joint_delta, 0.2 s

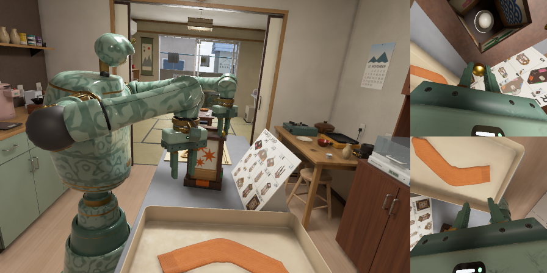R joints 117 75 -95 105 -127 129 43, 419 -418 1120, 0 0 -100, -86 -51 0, 40. L joints 109 -3 -93 47 -117 118 136, 568 -8 1118, 0 -1 -100, 81 58 -1, 25. Torso joints 345. Base. Camera 444 -992 1405, 5 95 -30, 100 -2 7

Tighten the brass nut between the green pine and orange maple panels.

L501501498502504500479493
